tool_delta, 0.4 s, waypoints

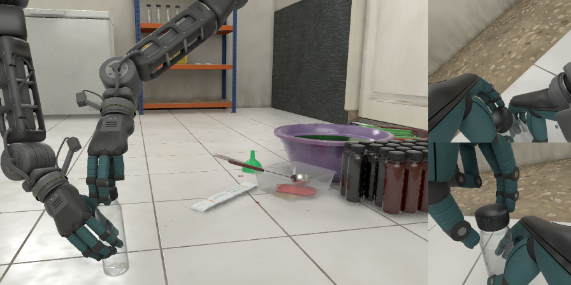R -187 306 635, 64 72 27, 32 7 -95, 35, tips 14 20 124, 20 69 125, 4 71 125, -13 66 121. L -194 212 629, 1 100 1, -3 -1 100, 49, tips 15 -16 124, 24 -79 126, 6 -81 126, -10 -42 58. Base. Camera 380, 0 19 98, 100 0 0

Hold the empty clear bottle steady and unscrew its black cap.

R501499501500500500486t502539486i500481494m501487496r501494498 L500498500501501595503t500502500i500498500m500501500r500502508 B500500500
